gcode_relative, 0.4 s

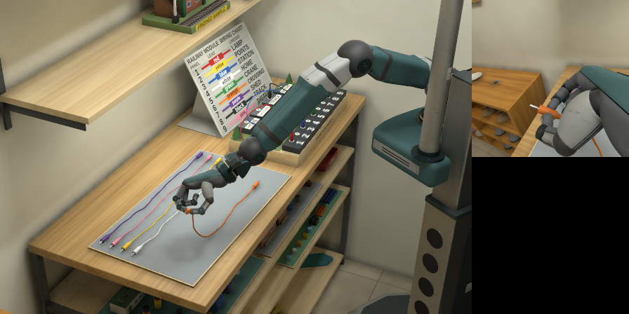R 156 794 987, -44 62 -65, 82 57 0, 1, tips 18 35 106, 19 56 108, 6 45 63. Base. Camera -1200 1541 2102, 71 -47 -52, -55 -84 0

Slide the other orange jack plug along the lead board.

G91 G1 X-13.1 Y26.7 Z-73.5 A-0.4 B0.0 C1.2 S0.3
